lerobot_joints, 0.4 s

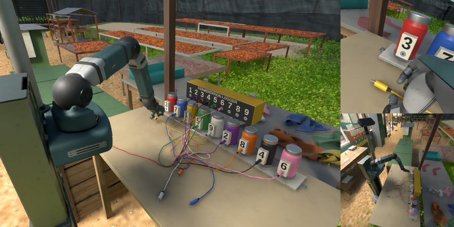R joints -37 70 89 -23 36, 558 411 889, -5 41 -91, 99 15 2, 16, tips 18 25 107, 17 68 108, 7 44 74. Torso joints 820. Base. Camera 5 -672 1540, 46 76 -46, 85 -52 0
{"j1.pos": -36.7, "j2.pos": 69.5, "j3.pos": 88.9, "j4.pos": -22.6, "j5.pos": 36.1, "grip.pos": 16, "thumb_x.pos": 17.6, "thumb_y.pos": 25.2, "thumb_z.pos": 106.8, "index_x.pos": 17.3, "index_y.pos": 68.1, "index_z.pos": 108.1, "middle_x.pos": 6.5, "middle_y.pos": 43.8, "middle_z.pos": 73.9, "t1.pos": 819.6, "forward.pos": 0.0, "left.pos": 0.0, "turn_left.pos": 0.0}

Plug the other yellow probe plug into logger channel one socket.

{"j1.pos": -38.4, "j2.pos": 73.8, "j3.pos": 78.9, "j4.pos": -13.6, "j5.pos": 27.0, "grip.pos": 11, "thumb_x.pos": 17.4, "thumb_y.pos": 28.4, "thumb_z.pos": 104.9, "index_x.pos": 18.2, "index_y.pos": 62.4, "index_z.pos": 106.1, "middle_x.pos": 6.5, "middle_y.pos": 43.3, "middle_z.pos": 73.7, "t1.pos": 819.6, "forward.pos": 0.1, "left.pos": 0.0, "turn_left.pos": 0.0}
